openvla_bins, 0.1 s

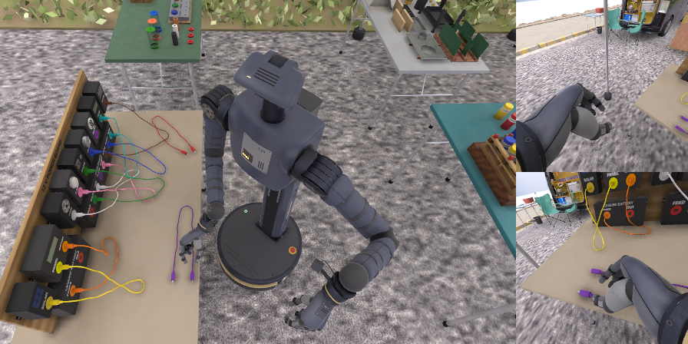R -269 352 1223, 0 98 19, -100 2 -9, 14, tips 15 26 124, 15 67 126, 6 43 74, -10 40 66, -22 39 60. L 92 400 877, -54 31 78, 36 -76 54, 14, tips 15 -26 125, 15 -67 125, 7 -43 74, -10 -40 66, -21 -39 60. Base. Camera 2057, 6 -56 -82

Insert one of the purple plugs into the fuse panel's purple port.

128 130 129 128 128 128 37 128 128 128 128 128 128 128 128 128 128 128 128 128 128 128 128 128 128 128 128 128 36 128 128 128 128 128 128 128 128 128 128 128 128 128 128 128 128 128 128
